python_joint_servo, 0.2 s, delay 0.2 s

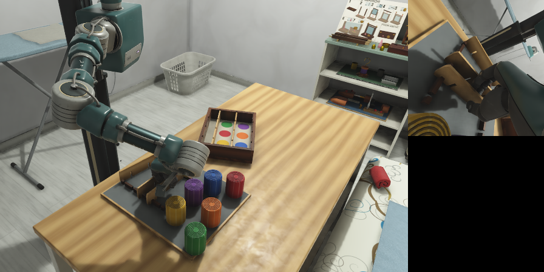R joints 73 68 -89 71 119 -108 -161, 408 -395 42, 1 32 -95, -94 33 11, 15, tips 15 32 124, 23 61 125, 6 62 125, -10 40 66, -21 39 59. Torso joints 635. Base. Camera 688 -1043 689, -21 80 -56, 96 28 4
arm.servo_j([1.267, 1.188, -1.546, 1.246, 2.082, -1.892, -2.816])
arm.gripper.move(0.015)
arm.move_thumb(0.015, 0.032, 0.124)
arm.move_index(0.023, 0.061, 0.125)
arm.move_middle(0.006, 0.062, 0.125)
arm.move_ring(-0.010, 0.040, 0.066)
arm.move_little(-0.021, 0.039, 0.059)
torso.move(0.635)
base.move(0.000, 0.000, 0.000)

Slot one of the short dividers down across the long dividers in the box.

arm.servo_j([1.263, 1.187, -1.546, 1.246, 2.080, -1.887, -2.818])
arm.gripper.move(0.009)
arm.move_thumb(0.016, 0.039, 0.123)
arm.move_index(0.022, 0.056, 0.123)
arm.move_middle(0.005, 0.057, 0.123)
arm.move_ring(-0.010, 0.040, 0.065)
